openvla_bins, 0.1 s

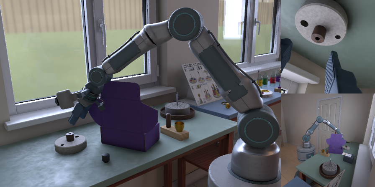R -287 116 1124, -53 75 38, -32 24 -92, 57. Base. Camera 516, -3 -97 -24

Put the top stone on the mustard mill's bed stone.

128 134 129 128 128 128 162 128 128 128
